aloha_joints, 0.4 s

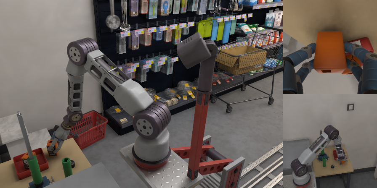R joints 65 50 117 -57 -27 -72, 611 -488 66, 53 -24 -82, 40 92 0, 47, tips 19 -31 146, 18 32 146, -18 32 146, -18 -31 146. Torso joints 410. Camera 770 646 926, -50 -74 -46, -83 56 0
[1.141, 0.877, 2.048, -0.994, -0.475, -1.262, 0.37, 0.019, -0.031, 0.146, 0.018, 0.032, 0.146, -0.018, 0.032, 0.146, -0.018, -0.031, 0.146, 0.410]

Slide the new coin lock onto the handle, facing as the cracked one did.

[1.095, 0.752, 2.105, -0.906, -0.356, -1.122, 0.26, 0.019, 0.002, 0.133, 0.018, -0.015, 0.123, -0.018, -0.014, 0.124, -0.018, 0.015, 0.124, 0.410]
